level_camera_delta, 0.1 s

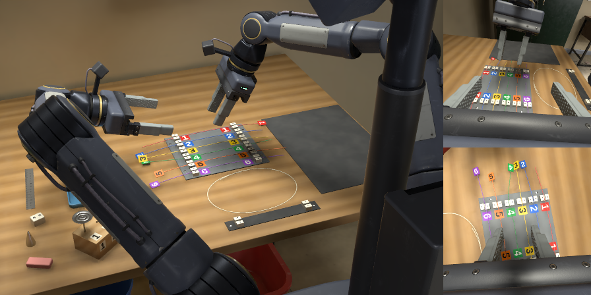R -19 700 1208, -43 90 -1, -25 -11 96, 43. L -139 667 1142, 89 31 33, 35 -1 -94, 110. Base. Camera 807, -1 55 84, 100 1 0

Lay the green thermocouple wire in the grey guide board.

R517458505500500500507 L500500500500500500500 B500500500
